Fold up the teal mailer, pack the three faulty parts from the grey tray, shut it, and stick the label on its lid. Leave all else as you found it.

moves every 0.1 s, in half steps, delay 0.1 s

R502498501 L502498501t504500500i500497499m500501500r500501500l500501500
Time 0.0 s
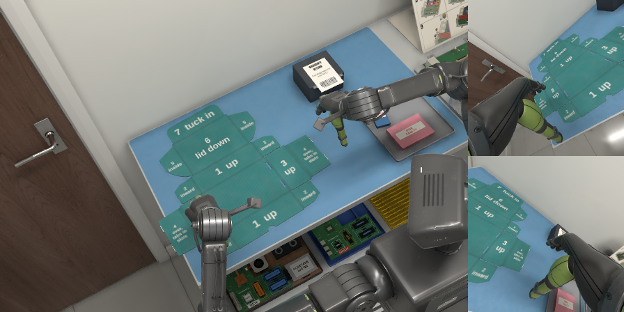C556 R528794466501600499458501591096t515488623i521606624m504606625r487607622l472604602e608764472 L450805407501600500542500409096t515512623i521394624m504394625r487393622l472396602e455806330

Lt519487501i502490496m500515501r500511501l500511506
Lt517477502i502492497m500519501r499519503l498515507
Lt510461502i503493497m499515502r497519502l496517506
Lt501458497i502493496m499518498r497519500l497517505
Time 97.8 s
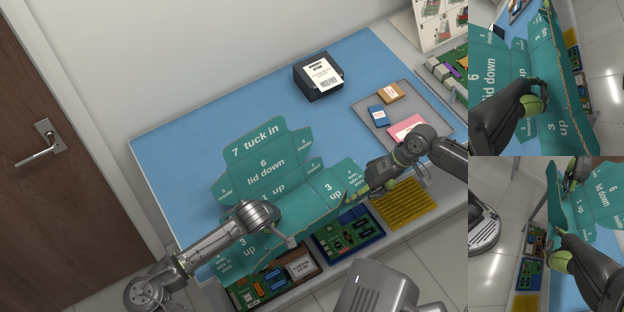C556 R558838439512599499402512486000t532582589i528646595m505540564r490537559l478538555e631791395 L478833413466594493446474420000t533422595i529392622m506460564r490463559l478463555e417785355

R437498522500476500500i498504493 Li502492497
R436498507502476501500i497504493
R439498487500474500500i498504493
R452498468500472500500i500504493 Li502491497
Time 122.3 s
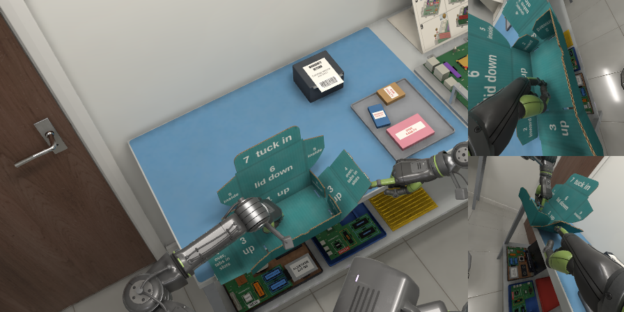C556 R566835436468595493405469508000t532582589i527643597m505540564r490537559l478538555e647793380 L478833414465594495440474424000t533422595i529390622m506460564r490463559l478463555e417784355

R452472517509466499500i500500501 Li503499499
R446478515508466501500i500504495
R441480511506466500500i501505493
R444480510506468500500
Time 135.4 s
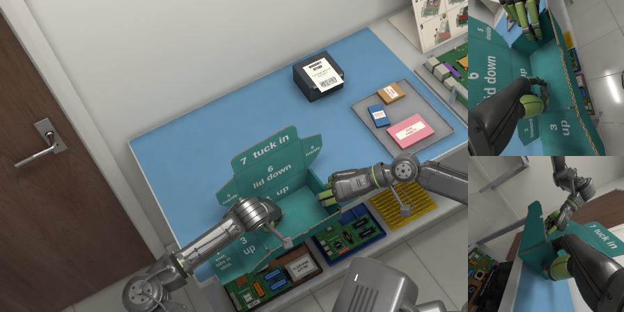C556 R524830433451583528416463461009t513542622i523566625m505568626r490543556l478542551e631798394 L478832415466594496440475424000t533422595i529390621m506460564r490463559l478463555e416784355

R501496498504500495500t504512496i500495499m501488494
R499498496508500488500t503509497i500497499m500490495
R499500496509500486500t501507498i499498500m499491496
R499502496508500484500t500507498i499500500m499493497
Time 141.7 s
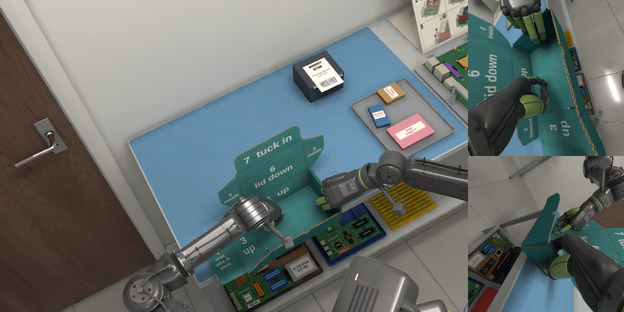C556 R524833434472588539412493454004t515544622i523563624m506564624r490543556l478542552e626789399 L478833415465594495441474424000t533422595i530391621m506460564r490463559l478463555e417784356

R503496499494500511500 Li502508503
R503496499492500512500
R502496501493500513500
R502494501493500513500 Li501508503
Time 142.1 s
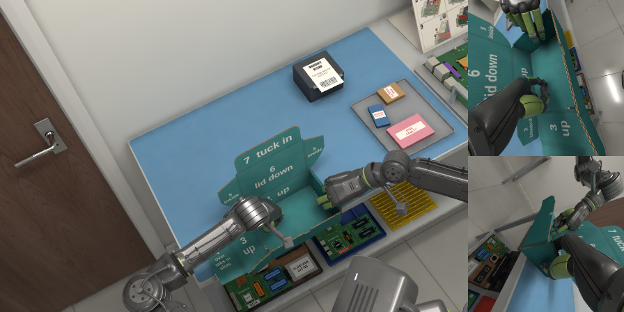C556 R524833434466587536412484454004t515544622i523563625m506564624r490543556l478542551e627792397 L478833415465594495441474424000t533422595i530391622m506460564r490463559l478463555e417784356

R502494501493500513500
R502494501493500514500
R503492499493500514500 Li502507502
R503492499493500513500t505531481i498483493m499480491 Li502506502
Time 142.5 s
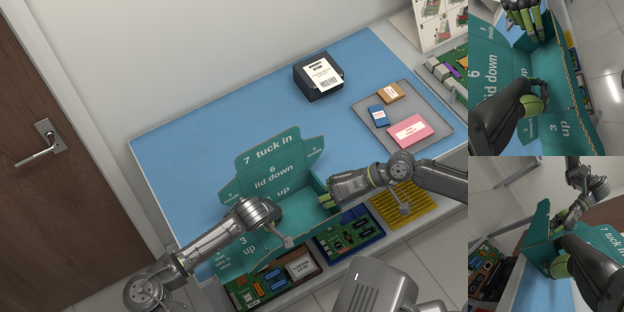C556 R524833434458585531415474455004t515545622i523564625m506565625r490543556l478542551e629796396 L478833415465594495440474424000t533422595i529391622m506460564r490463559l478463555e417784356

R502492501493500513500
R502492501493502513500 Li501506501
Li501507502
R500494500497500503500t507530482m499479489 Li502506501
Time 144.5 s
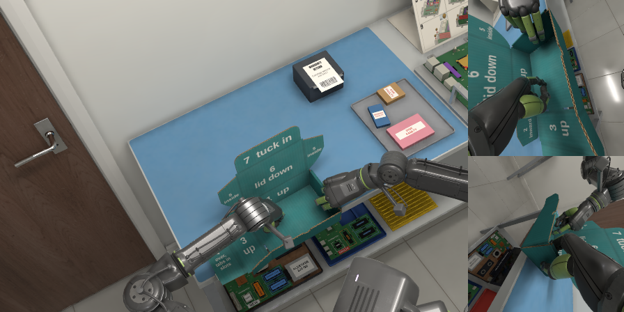C556 R524833434470587540412491454004t515544623i523563624m506564624r490543556l478542551e626790398 L478833414465594495440474424000t533422595i528390621m506460564r490463559l478463555e417785356

hold
R499516497t504524487i499488496m499486494
R497522497t504522489i499490497m500487495 Li503507503
R496530499t503520490i499491497m500488495
R494536498t503519491m500489496
R494540498i499492498m499491497
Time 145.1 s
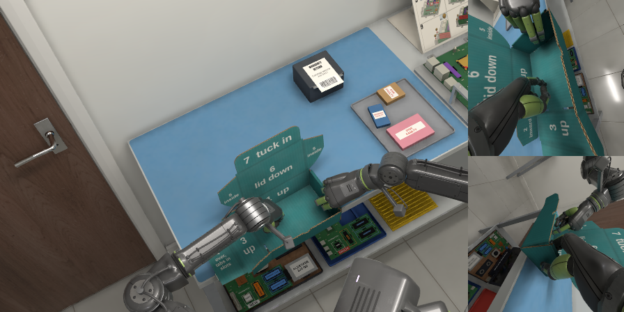C556 R524833434469586540412490454005t515543623i523563624m507563624r490543555l478542551e626790398 L478833414465594495441474424000t533422595i528390622m506460564r490463559l478463555e417785356

R494542498496498492500i499493498 Li504507502
R494544498t502519492
Rm500492497
R494546498496500492500
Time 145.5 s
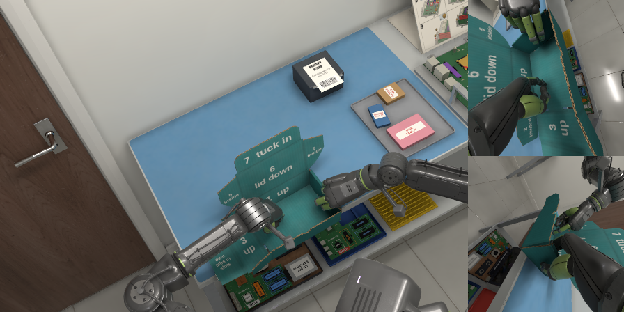C556 R523833434469586541412491454005t515543623i523562624m506563624r490543555l478542551e626791399 L478833414465593495441473424000t533422595i528389621m506460564r490463559l478463555e417785356

R494546498497500490500t502518492i500494498
Li505508502
R494546498497498490500
hold
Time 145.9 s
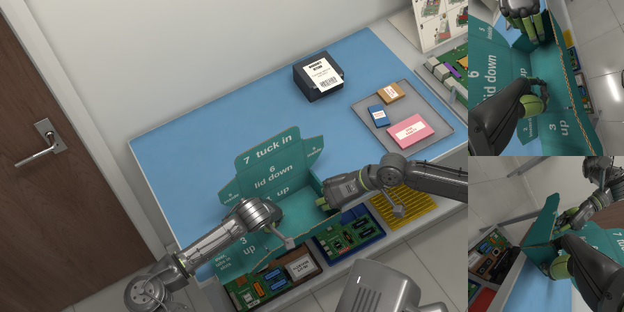C556 R523833434470586542411492454005t515542623i523562624m506563624r490543555l478542550e626790399 L478833414464593495441473424000t533422595i528389621m506460564r490463559l478463555e417785356

Li505509502
hold
Li505509503
Li505510503
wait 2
R494546498t502515494i499496499m499495498 Li505510503
R492548497t502512496i499497500m499496499
R491550497t501511496i500498500m500497499
Rt501510497i500499500
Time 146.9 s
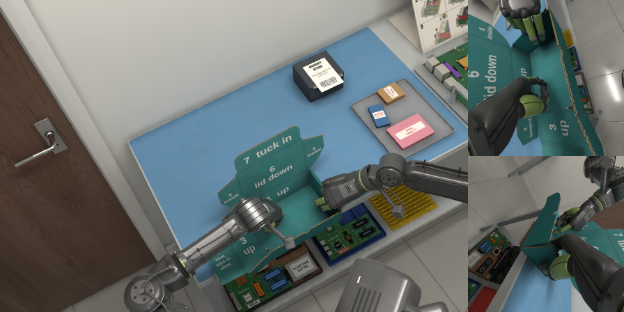C556 R523833434471586542412493454006t515541623i523562624m506562623r490543554l478542550e625790399 L478833414465593495441473424000t533422595i529390621m506460564r490463559l478463555e417785356

R492550497t501510497m500498500
R492550497494498492500t501510497m500499500
Rt501510497 Li502506502
R495550496i500501500
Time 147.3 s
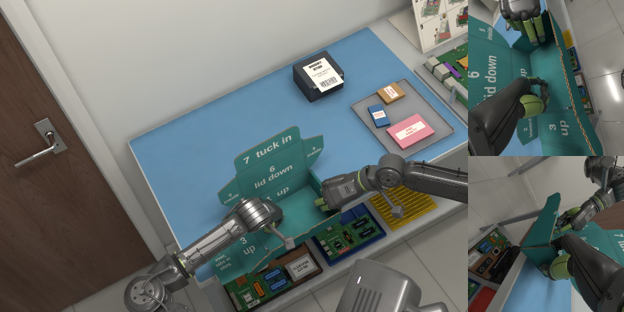C556 R523833434471586543412493454007t515539624i523562624m506562624r490543553l478542550e625790399 L479833414465593495441474424000t533422595i530393622m506460564r490463559l478463555e417785356

Rt501510497 Li502505502
hold
Rt501510497 Li501504501
R495552496 Li501504501
hold
Li501503501
Rt501510497
Li501502501
hold
R497546497t502519492i499495499m500496498r500500504l501500501
R499538497t504532483i499489496m499489495l501500502 Li501501500
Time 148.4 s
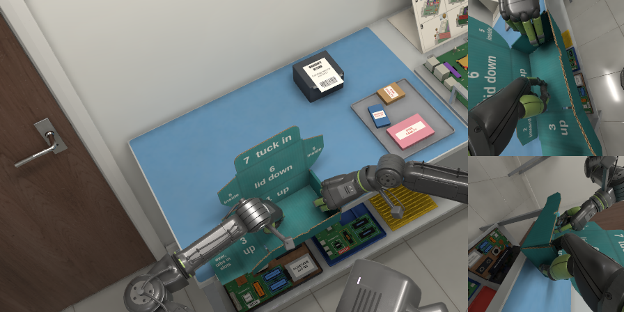C556 R522833434471586543412493454008t515539624i523562624m506561623r490543553l478542550e625790399 L479833414465593495440473424000t533422595i529392622m506460564r490463559l478463555e417785356

R500528500493498495500t506538478i498486495m499486494l501500501
R502518501r499500503
R504510501492500497500t506537478i498486494m499486493r499500502 Li501500500
R503500503
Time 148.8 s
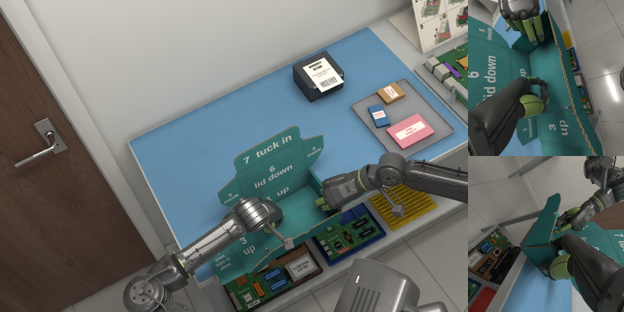C556 R523833434471586541412493453004t515541623i522561624m506561624r490543555l478542552e625790399 L478833414465594495440474425000t533422595i529392622m506460564r490463559l478463555e417785356

R505496504493500502500m500485492r500500501l500500499
R507496505494500506500
R507496505495500509500 Li499500500
R509496503495502509500
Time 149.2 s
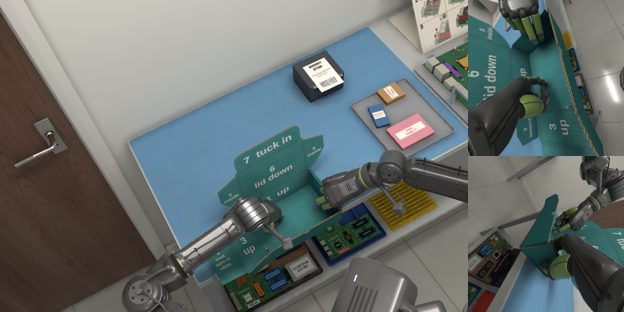C556 R523833434469587538412489453004t515542623i523561624m507562624r490544556l478542551e626791398 L478833414466594495440474425000t533422595i530391622m506460564r490463559l478463555e417784355

R509496503493502508500 Li498499500
R509496503493500508500
R509496503495500509500 Li498501501
R508496503494502511500
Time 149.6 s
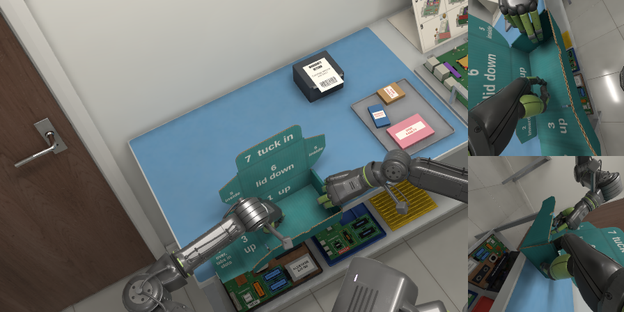C556 R524833434465586536413484453004t515542623i523561624m507562624r490544557l478542551e627794397 L478833414466594495439474425000t533422595i530388621m506460564r490463559l478463555e417785355

R506494502495502509500 Li498504502
R506494502
hold
hold
R504498501498500499500 Li498505502
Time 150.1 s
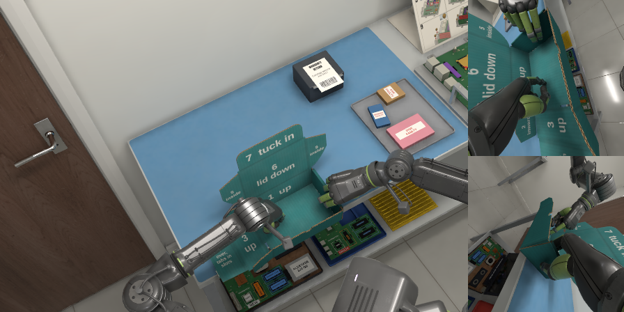C556 R524833435461586534414479454004t515542623i523561624m507562624r490544557l478542551e628795396 L478833414466594495439474425000t533422595i529387620m506460564r490463559l478463555e417785356

R504500501501500496500
R502502501502500494500t506535479m498483491 Li498506502
R503506499502502494500 Li498507502
R503508499503502492500 Li498508502
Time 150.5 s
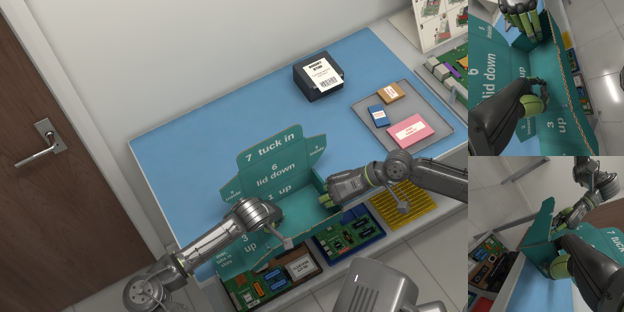C556 R524833435464586536413482453004t515542623i523561624m507562624r490544557l478542551e628794397 L479833414466594495439474425000t533422595i529387620m506460564r490463559l478463555e417785356

R503510499501500492500 Li498509503
R503514499501500492500
R503516499503500491500e496486505
R503520499503500491500t504534480i498484494e494490504 Li499509503
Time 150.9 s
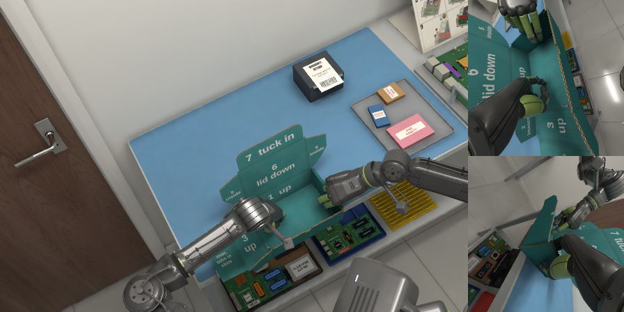C556 R525833435467587538412487454004t516543623i523562624m507562624r490544556l478542551e627793398 L479833414465594495439474425000t533422595i529387620m506460564r490463559l478463555e417785356

R503522499501500490500 Li499510504
hold
hold
Li499512504
hold
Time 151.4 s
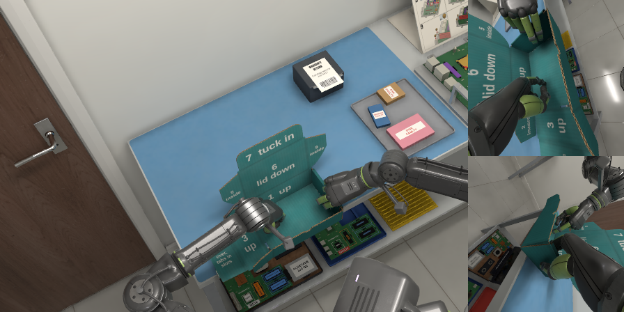C556 R524833435471587540412492453004t516543623i523562624m507562624r490543555l478542550e626790398 L479833414465594495440474425000t533422595i529388620m506460564r490463559l478463555e417784356

Li499513504
hold
R504524501t504533481 Li499513504
R504532501t504532482i498485494 Li499514504
R504542501t504533481i498486495m499485493
R504548501 Li499514504
R504554501t504532482i498487495m499486494 Li500514504
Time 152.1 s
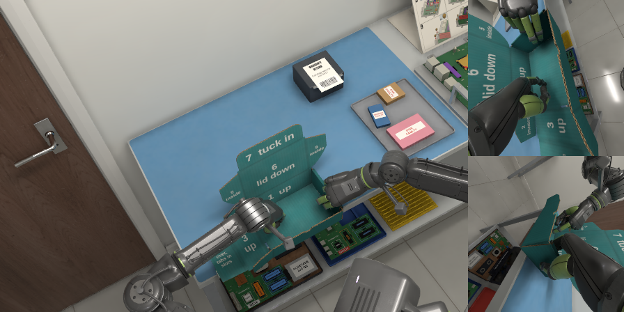C556 R524833435470586541412491453004t516543623i523562624m507562624r490544555l478542550e626791398 L479833414465594495440474425000t533422595i528389621m506460564r490463559l478463555e417784356

R504556501
R504558499 Li500513504
R504556499
R504554499t504531483
Li500510503
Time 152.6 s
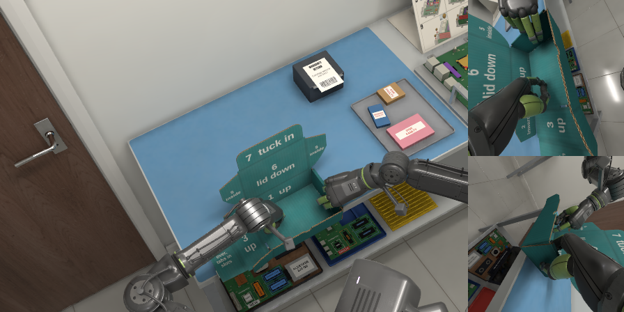C556 R524833435469586541412491453004t516543623i523562624m507562624r490544555l478542550e626791398 L479833414465594495440474424000t533422595i528393622m506460564r490463559l478463555e417784356

R504552501 Li501508502
Li501507502
Li501506502
Li501505502
hold
Rt503528485i499489496m498488495
R503554499t502523488i499492497m498491496 Li500503501
Rt502520491i499494498m499493497 Li501502500
Rt501517493i499495499m500494498
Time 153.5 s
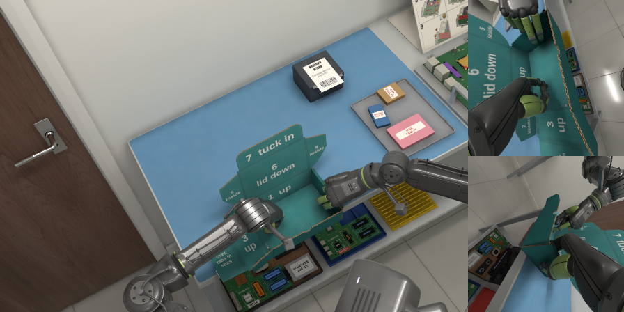C556 R524833435469586541412491454005t516542623i523562624m506562624r490544555l478542550e626791398 L479833414465594495440473425000t533422595i529394623m506460564r490463559l478463555e417784356

R501556498t501515494i499496499m500494498 Li500504501
Rt501514494m499495498 Li501501500
R499558497t501513495i499497499m499496499
Li501500500
Rt500512496i500498500
Li501500500
Rt500512496m500497499 Li501499500
hold
Li501498500
Rt500511496 Li501497499
hold
R501556498t500508497i500499499m500498499 Li501496498
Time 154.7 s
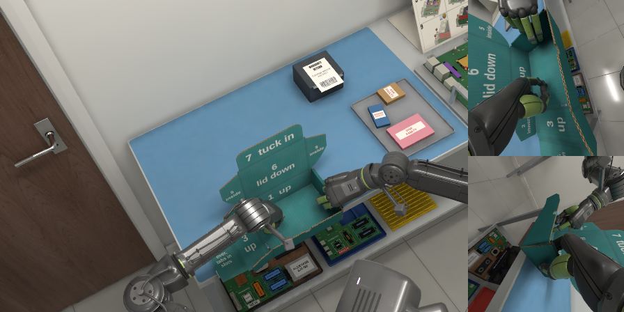C556 R524833435469585542412491454006t516541624i523562625m506562624r490543554l478542550e626792398 L478833413465593495440473425000t533422595i528393622m506460564r490463559l478463555e417784356

R501546498t500503499i500499500m500499500r500500501
R503536499494500492500t500499500i500501500m500501500r500500501 Li502496499
R503526499t500497500i500503500m500503500r500500501 Li501497499
R503514499496502494500t500496500i500505500m500505500r500500501 Li501496499
R504504499495502496500i500503500 Li501495498
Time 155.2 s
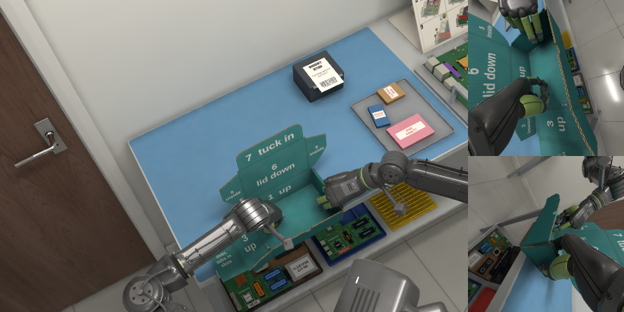C556 R524833435471586541412492454010t516539624i523563624m506564624r490544554l478542550e626791398 L478833414465594495440473425000t533422595i529393622m506460564r490463559l478463555e417784356

R504494501i500499500m500499500 Li500495498
R502494501500500500500i500496500m500496500r500500499 Li500494498
Ri500494500m500495500
Ri499494499m500495499 Li499495499
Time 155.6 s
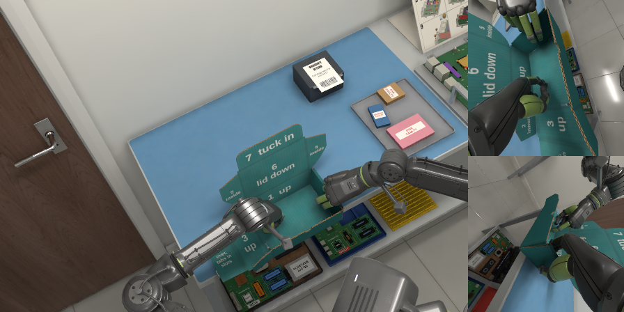C556 R524832435472587540411492455015t516536624i524567625m506566625r491544555l478542551e626790398 L478833414465594495440473425000t533422595i530393622m506460564r490463559l478463555e417784355

Ri499495499 Li499494498
Ri499495499m500496499 Li499493498
hold
Rm499497499 Li499492497
